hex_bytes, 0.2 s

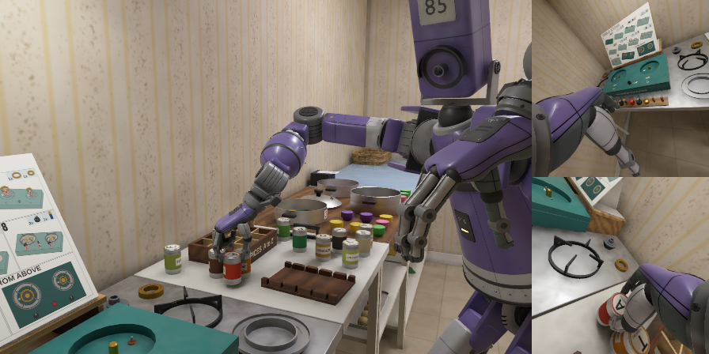R -88 377 978, 0 100 0, -99 0 -14, 25, tips 15 19 124, 15 73 125, 6 44 71, -10 40 62. L 204 147 424, 0 100 0, 99 0 15, 96, tips 15 12 123, 21 -106 124, 4 -106 125, -13 -107 122. Base. Camera 1292, 0 17 98, 100 1 0

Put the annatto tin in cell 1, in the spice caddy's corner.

7C084D61E800800800E588008008008008008008008007EB8008007EB800800800800800800000800800800800800800800800800800800800800800800
